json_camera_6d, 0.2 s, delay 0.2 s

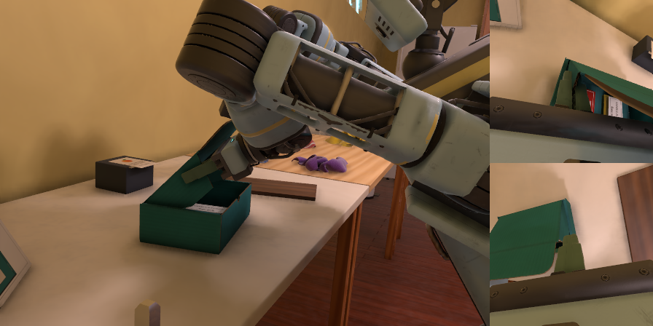R -16 -140 1084, -44 88 20, 22 -11 97, 0. L -104 24 860, -87 41 27, 16 -29 94, 2. Base. Camera 1135, 6 -98 -21
{"right": {"position": [-0.016, -0.140, 1.084], "rotation": [-0.872, -0.466, 0.148, 0.222, -0.106, 0.969], "gripper": 0.000}, "left": {"position": [-0.104, 0.024, 0.860], "rotation": [-0.466, -0.863, -0.193, 0.155, -0.294, 0.943], "gripper": 0.002}, "base": [0.000, 0.000, 0.000]}

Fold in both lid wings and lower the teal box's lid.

{"right": {"position": [-0.033, -0.134, 1.000], "rotation": [-0.928, -0.336, 0.161, 0.226, -0.164, 0.960], "gripper": 0.000}, "left": {"position": [-0.104, 0.025, 0.860], "rotation": [-0.474, -0.858, -0.196, 0.160, -0.303, 0.939], "gripper": 0.000}, "base": [0.000, 0.000, 0.000]}
